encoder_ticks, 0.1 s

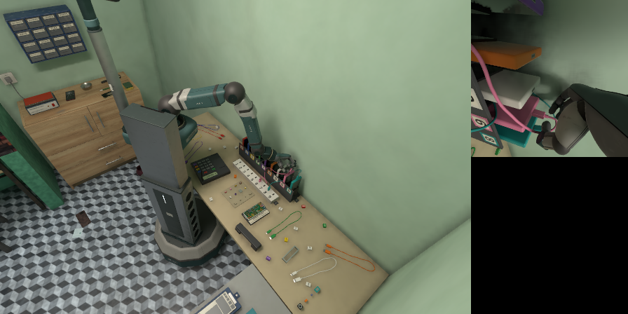R joints 76 64 100 -51 -63, 200 -644 192, -37 -74 -56, 86 -50 9, 9, tips 18 30 107, 18 64 108, 6 44 74. Torso joints 806. Base. Camera -754 -691 1249, 64 26 -73, 39 -92 1
2910,2782,3183,1466,1328,9,18,30,107,18,64,108,6,44,74,806,0,0,2048

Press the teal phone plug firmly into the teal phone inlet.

2906,2767,3203,1459,1328,9,18,30,107,18,64,108,6,44,74,806,0,0,2048
